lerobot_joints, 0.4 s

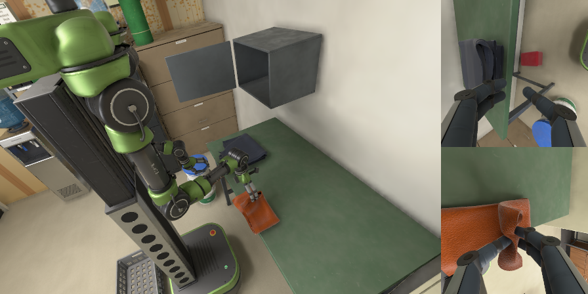R joints -23 -7 93 3 -80 110, 403 -160 105, 9 -57 -82, -1 -82 57, 3, tips 0 -13 143, 12 6 147, -12 8 148. L joints -11 -41 105 -1 -60 12, 261 206 66, 70 0 -72, -72 0 -70, 27, tips 0 22 146, 12 -21 147, -12 -21 146. Torso joints 824. Base. Camera 170 -711 935, 18 76 -63, 91 -37 -18
{"right_j1.pos": -23.2, "right_j2.pos": -7.2, "right_j3.pos": 93.3, "right_j4.pos": 3.1, "right_j5.pos": -80.4, "right_j6.pos": 110.0, "right_grip.pos": 2, "right_thumb_x.pos": 0.0, "right_thumb_y.pos": -12.6, "right_thumb_z.pos": 142.8, "right_index_x.pos": 11.5, "right_index_y.pos": 6.1, "right_index_z.pos": 146.8, "right_middle_x.pos": -11.5, "right_middle_y.pos": 8.4, "right_middle_z.pos": 147.9, "left_j1.pos": -11.0, "left_j2.pos": -40.6, "left_j3.pos": 105.2, "left_j4.pos": -0.9, "left_j5.pos": -60.5, "left_j6.pos": 11.5, "left_grip.pos": 21, "left_thumb_x.pos": 0.0, "left_thumb_y.pos": 22.3, "left_thumb_z.pos": 145.8, "left_index_x.pos": 11.5, "left_index_y.pos": -21.2, "left_index_z.pos": 146.6, "left_middle_x.pos": -11.5, "left_middle_y.pos": -21.4, "left_middle_z.pos": 146.3, "t1.pos": 823.7, "forward.pos": 0.0, "left.pos": 0.0, "turn_left.pos": 0.0}

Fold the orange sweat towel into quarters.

{"right_j1.pos": -31.4, "right_j2.pos": 1.5, "right_j3.pos": 76.7, "right_j4.pos": -1.1, "right_j5.pos": -77.9, "right_j6.pos": 121.3, "right_grip.pos": 0, "right_thumb_x.pos": 0.0, "right_thumb_y.pos": 9.2, "right_thumb_z.pos": 131.9, "right_index_x.pos": 11.5, "right_index_y.pos": -14.3, "right_index_z.pos": 135.8, "right_middle_x.pos": -11.5, "right_middle_y.pos": -14.0, "right_middle_z.pos": 135.8, "left_j1.pos": -11.0, "left_j2.pos": -40.7, "left_j3.pos": 105.2, "left_j4.pos": -0.9, "left_j5.pos": -60.5, "left_j6.pos": 11.5, "left_grip.pos": 21, "left_thumb_x.pos": 0.0, "left_thumb_y.pos": 22.8, "left_thumb_z.pos": 145.7, "left_index_x.pos": 11.5, "left_index_y.pos": -21.3, "left_index_z.pos": 146.7, "left_middle_x.pos": -11.5, "left_middle_y.pos": -21.2, "left_middle_z.pos": 146.2, "t1.pos": 823.7, "forward.pos": 0.0, "left.pos": 0.2, "turn_left.pos": 0.0}
